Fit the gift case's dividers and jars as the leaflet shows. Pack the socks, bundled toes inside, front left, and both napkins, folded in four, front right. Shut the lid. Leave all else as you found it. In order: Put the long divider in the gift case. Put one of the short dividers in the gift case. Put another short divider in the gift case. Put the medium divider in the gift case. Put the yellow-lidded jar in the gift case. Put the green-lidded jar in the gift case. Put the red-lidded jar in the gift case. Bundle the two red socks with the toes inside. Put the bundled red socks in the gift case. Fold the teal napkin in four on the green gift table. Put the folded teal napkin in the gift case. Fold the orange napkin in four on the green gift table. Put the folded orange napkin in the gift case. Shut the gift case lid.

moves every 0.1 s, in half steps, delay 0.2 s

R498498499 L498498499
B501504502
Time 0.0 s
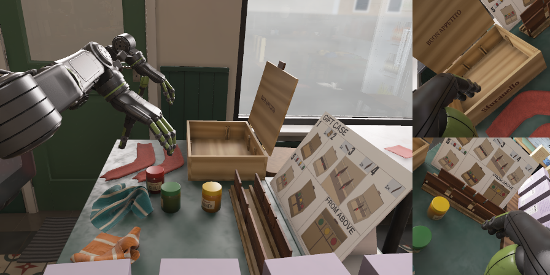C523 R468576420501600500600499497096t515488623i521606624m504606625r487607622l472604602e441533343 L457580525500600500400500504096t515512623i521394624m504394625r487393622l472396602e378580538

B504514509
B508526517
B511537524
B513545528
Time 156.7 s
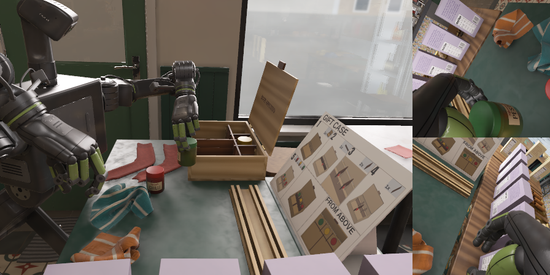C523 R448574368500600500600500496029t515525624i524569625m506569625r490540566l478539559e373559322 L491594465525597495517500599049t515486624i524422625m506423625r490457556l478458551e476570559

L531498563501494498500
L531498563503494499500
L531496563502494501500
L531496563500494500500
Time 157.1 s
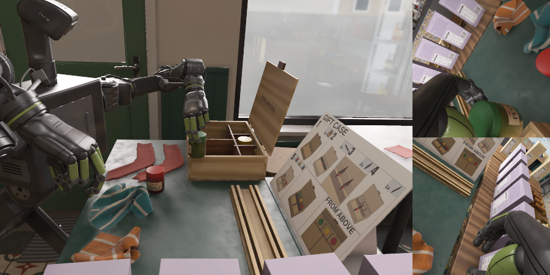C523 R448574368500600500600500496029t515525624i524569625m506569625r490540566l478539559e372559322 L498594479526597496513500599049t515486624i524422625m506423625r490457556l478458551e465570568

L532498564500494500500
L531498563500496500500
L531496563500496500500
L532496561503494499500
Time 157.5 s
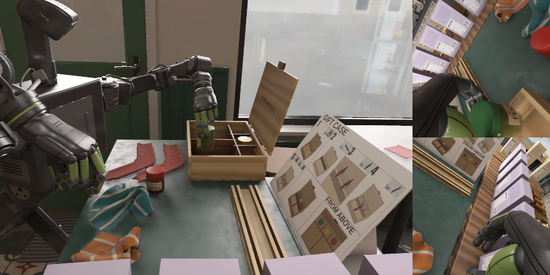C523 R448574368500600500600500496029t515525624i524569625m506569625r490540566l478539559e372559322 L505594493526597497509500600049t515486624i524422625m506423625r490457556l478458551e456569574

L532498561503494499500
L531498563500494500500
L531496563500494500500
L531496563500494500500
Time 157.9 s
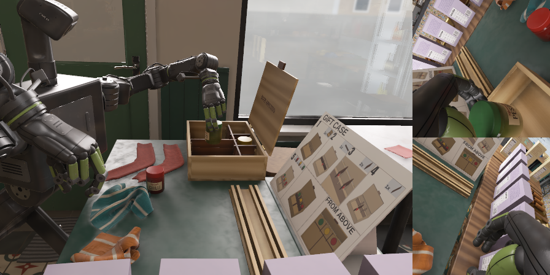C523 R448574368500600500600500496029t515525624i524569625m506569625r490540566l478539559e372559322 L512594507526597499505500600049t515486624i524422625m506423625r490457556l478458551e451569577

L532498561500494500500
L530498560501494498500
L530498560503494499500
L530496560502496501500
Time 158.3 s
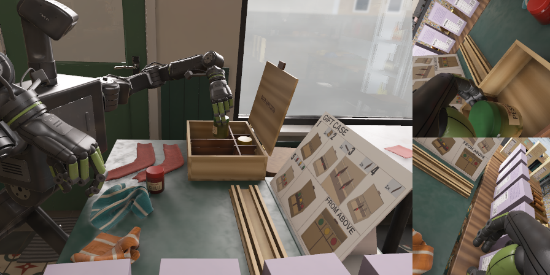C523 R448574369500600500600500496029t515525624i524569625m506569625r490540566l478539559e372559322 L520594521526597500500500600049t515486624i524422625m506423625r490457556l478458551e448568578

L530496560500496500500
L532496561500494500500
L532498561500494500500
L532498561501494498500
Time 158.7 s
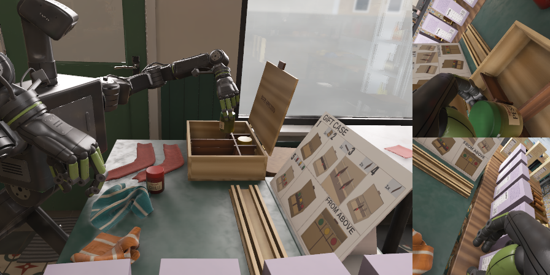C523 R448574369500600500600500496029t515525624i524569625m506569625r490540566l478539559e372559322 L527594535526597501496500600049t515486624i524422625m506423625r490457556l478458551e449569578

L533502560
L533506555
L532508550500498500500
Re502500501 L529508543e530496484
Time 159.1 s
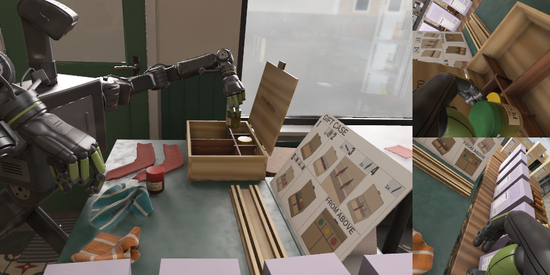C523 R448574369500600500600500496029t515525624i524569625m506569625r490540566l478539559e372559322 L534595549526597502493500600049t515486624i524422625m506423625r490457556l478458551e453569576

L523506531
L514502519
L505500508
hold
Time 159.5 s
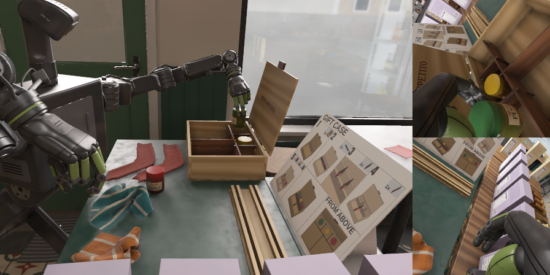C523 R448574369500600500600500496029t515525624i524569625m506569625r490540566l478539559e373559322 L540597558526597501492501600049t515486624i524422625m506423625r490457556l478458551e459569572

hold
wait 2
L498494496
L496494495
hold
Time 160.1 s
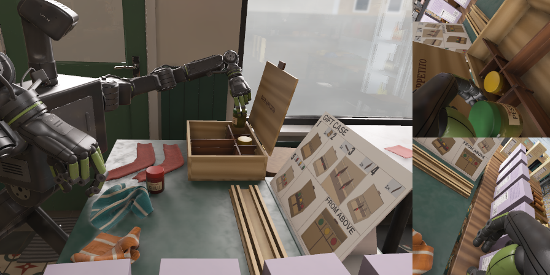C523 R448574369500600500600500496029t515525624i524569625m506569625r490540566l478539559e373559322 L541597558526597502492500600049t515486624i524422625m506423625r490457556l478458551e460570572

hold
hold
L499500497
L499504497
L498512499
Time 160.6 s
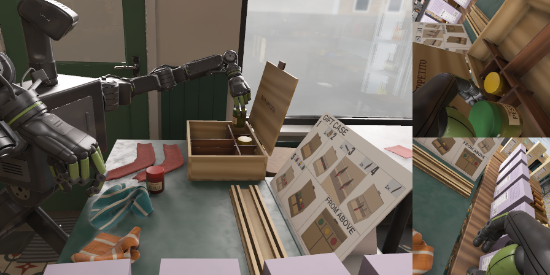C523 R448574369500600500600500496029t515525624i524569625m506569625r490540566l478539559e373559322 L540597558526597502492500600049t515486624i524422625m506423625r490457556l478458551e459570572

L498518499
L498522499
L498524499
L498524499
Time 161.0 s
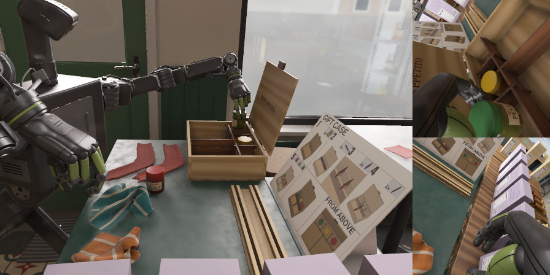C523 R448574369500600500600500496029t515525624i524569625m506569625r490540566l478539559e373559322 L540600558526597502492500600049t515486624i524422625m506423625r490457556l478458551e459570572

L499524497
L499524497
L498526499
L498522499
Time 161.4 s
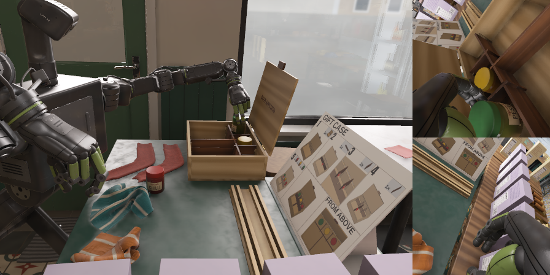C523 R448574369500600500600500496029t515525624i524569625m506569625r490540566l478539559e373559322 L541606558526597502492500600049t515486624i524422625m506423625r490457556l478458551e458571573

L499518497
L499512497
L498506499
L498500499i498514498m500513497
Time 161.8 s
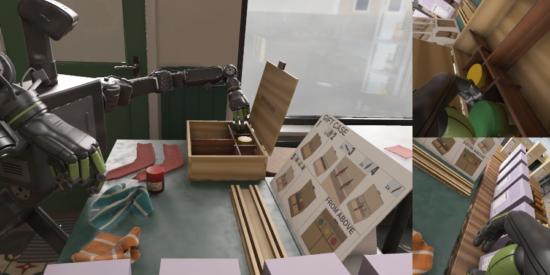C523 R448574369500600500600500496029t515525624i524569625m506569625r490540566l478539559e373559322 L541612558526597502492500600049t515486624i524422625m506423625r490457556l478458551e457572574

hold
hold
L499498497
L499502497
L498504499
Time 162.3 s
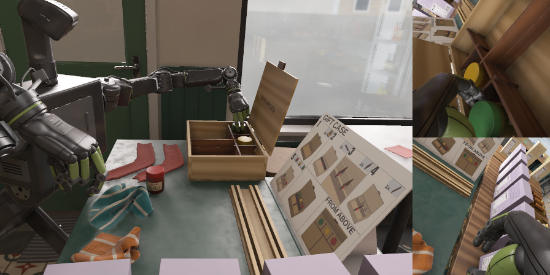C523 R448574369500600500600500496029t515525624i524569625m506569625r490540566l478539559e373559322 L541614558526597502492500600049t515486624i524422626m506423625r490457556l478458551e457573574

L498506499
L498506499
L498506499
L498506499
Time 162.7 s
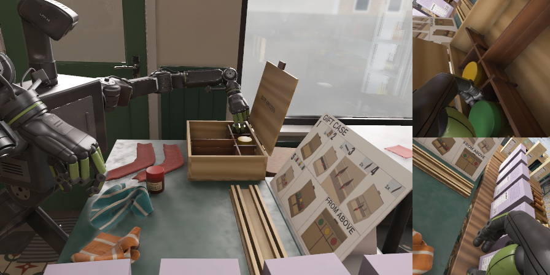C523 R448574369500600500600500496029t515525624i524569625m506569625r490540566l478539559e373559322 L541616558526597502492500600049t515486624i524422626m506423625r490457556l478458551e457573574

L498506499
L499506497
L499508497
L499506497
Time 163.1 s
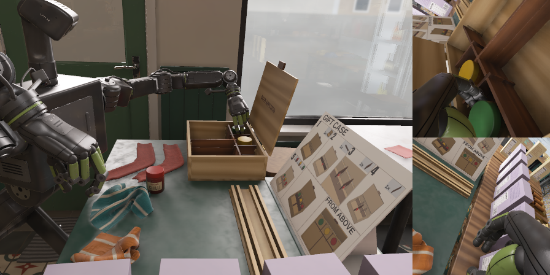C523 R448574369500600500600500496029t515525624i524569625m506569625r490540566l478539559e373559322 L541618558526597502492500600049t515486624i524422626m506423625r490457556l478458551e457573574

L498496499
hold
hold
hold
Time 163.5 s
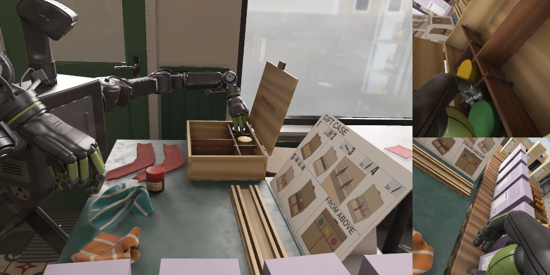C523 R448574368500600500600500496029t515525624i524569625m506569625r490540566l478539559e373559322 L540619558526597502492500600049t515486624i524422626m506423625r490457556l478458551e457573574

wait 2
Lt501478496i499511498m500511498
Lt500491499i500504499m500504499
Lt500501500i500499500m500499500
Lt500503500i500497500m500497500
Lt500505500i499495500m500496500
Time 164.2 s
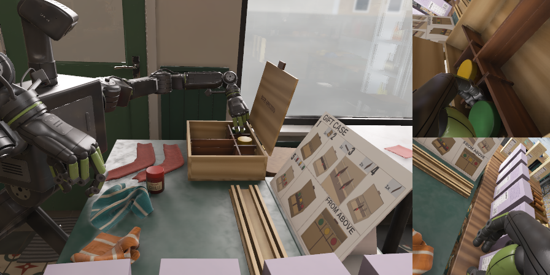C523 R448574369500600500600500496029t515525624i524569625m506569625r490540566l478539559e373559322 L541619558526597502492500600051t515487624i524421625m506422626r490457556l478458551e457573574

Lt500506500i499493500m500492500r500501502l500500502
Lt500503500r500502506l501502505
Li500498500m500493499r500501504l501503504
Lr501503504l501502504
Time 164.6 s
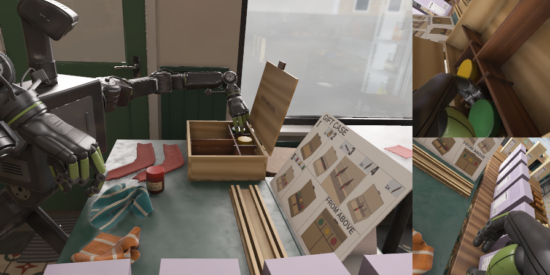C523 R448574369500600500600500496029t515525624i524569625m506569625r490540566l478539559e373559322 L541619558526597502492500600062t515493624i523415625m506417626r490458557l478458552e457573574

Lm500494500r500502504l500500503
Lt500499500
Lr500500502l500500502
Lr500500502
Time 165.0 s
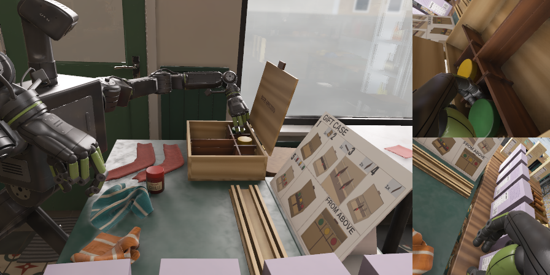C523 R448574369500600500600500496029t515525624i524569625m506569625r490540566l478539559e373559322 L540618558526597502492501600064t515493624i523414625m506415625r490461563l478460558e456573574

L499498494r500499502
L499482494m501495500
L499462494
L497452498m500501500
L496452499m500503500
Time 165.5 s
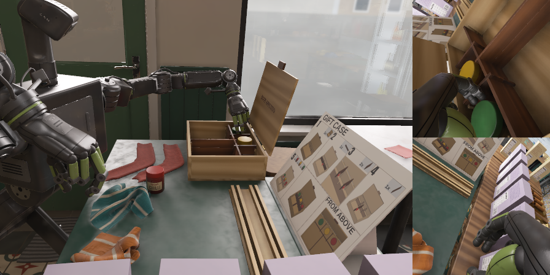C523 R448574369500600500600500496029t515525624i524569625m506569625r490540566l478539559e373559322 L540616558526597501492501600065t515492624i523414625m507411625r490460566l478461559e456573574

L497468498m500504500
Lm500502500
hold
hold
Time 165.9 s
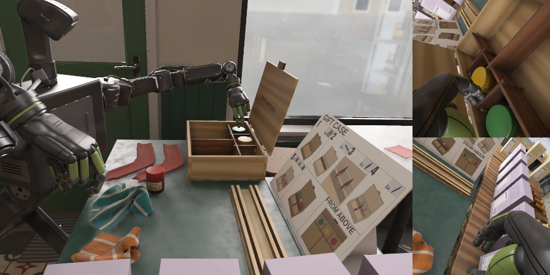C523 R448574369500600500600500496029t515525624i524569625m506569625r490540566l478539559e373559322 L540608558526597502492500600064t515492624i523414625m507414625r490460566l478461559e457572574

L500498500
L498498499t500505500i500495500m500495500
L493494493500502500500t500511500i500490500m500490500
L485488483500504500500
L474480471500508500500
L461474460502512501500
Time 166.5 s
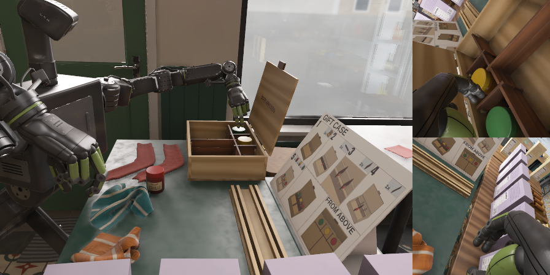C523 R448574369500600500600500496029t515525624i524569625m506569625r490540566l478539559e373559322 L539608557526597501493500600078t515500625i523406626m507407625r490460566l478461559e456572574

L452470449502514501500
L448466445500514500500
L447472442500518500500
L448482437500520500500
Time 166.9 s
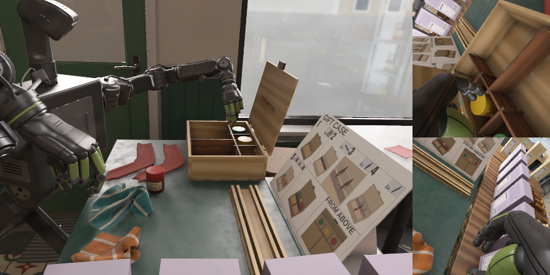C523 R448574369500600500600500496029t515525624i524569625m506569625r490540566l478539559e373559322 L530602548526597500502499600084t515503624i523404625m507404625r490460566l478461559e451570577

L449490436500522500500
L450496434499524502500
L450498434499524502500
L450498434498524499500
